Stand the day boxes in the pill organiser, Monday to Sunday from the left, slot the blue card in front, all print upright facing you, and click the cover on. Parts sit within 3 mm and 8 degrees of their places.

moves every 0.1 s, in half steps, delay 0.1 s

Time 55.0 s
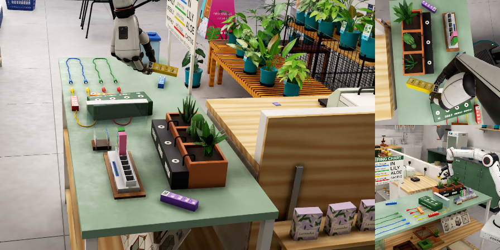C525 R479633654543570557479570431008t523547676i523587678m510564589r485561579l469560572e357563608

R477502437522524517500
R477502439524522517500
R477500439524522517500
R477500439524524517500
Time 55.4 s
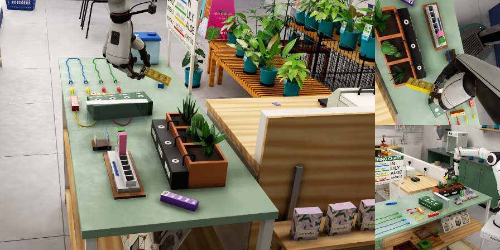C525 R475632641546564561459576450008t523547676i523587678m510564589r485561579l469560572e354560600

R477500441522524517500
R477502443522524517500
R476500445524524515500
R476500445524524515500
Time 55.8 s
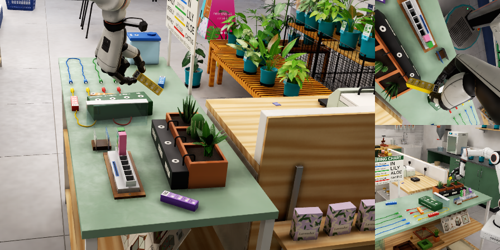C525 R471633628550559564442577474008t523547676i523587678m510564589r485561579l469560572e352558593

R476502445524524515500
R478502445525524513500
R478500447525524513500
R476500447525524513500
